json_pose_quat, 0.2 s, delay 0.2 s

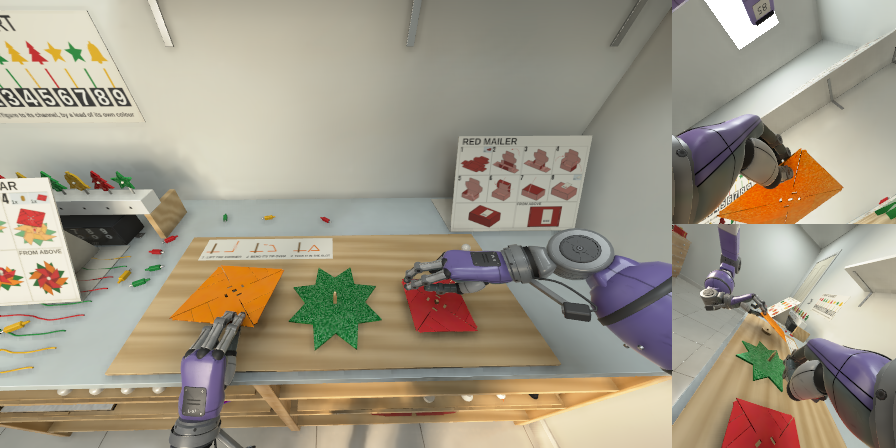R 429 -203 105, 8 33 -94, 23 91 34, 12, tips 27 78 96, 24 105 124, 6 106 125, -10 40 66. L 372 186 102, 99 -5 -15, -15 2 -99, 0, tips 15 -41 124, 24 -54 125, 7 -53 125, -10 -40 60. Base. Head 0 41. Camera 174 0 513, 76 0 -65, 0 -100 0
{"right": {"position": [0.429, -0.203, 0.105], "rotation": [0.022, 0.121, 0.977, 0.172], "gripper": 0.012, "thumb": [0.027, 0.078, 0.096], "index": [0.024, 0.105, 0.124], "middle": [0.006, 0.106, 0.125], "ring": [-0.010, 0.040, 0.066]}, "left": {"position": [0.372, 0.186, 0.102], "rotation": [0.452, -0.519, 0.552, -0.471], "gripper": 0.000, "thumb": [0.015, -0.041, 0.124], "index": [0.024, -0.054, 0.125], "middle": [0.007, -0.053, 0.125], "ring": [-0.010, -0.040, 0.060]}, "base": [0.000, 0.000, 0.000], "head": [0.001, 0.712]}

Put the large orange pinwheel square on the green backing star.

{"right": {"position": [0.429, -0.203, 0.104], "gripper": 0.013, "thumb": [0.027, 0.079, 0.096], "index": [0.023, 0.106, 0.124], "ring": [-0.010, 0.040, 0.067]}, "left": {"position": [0.374, 0.141, 0.106], "rotation": [0.384, -0.431, 0.628, -0.523], "thumb": [0.017, -0.057, 0.117], "index": [0.022, -0.047, 0.122], "middle": [0.006, -0.045, 0.121], "ring": [-0.010, -0.041, 0.057]}}
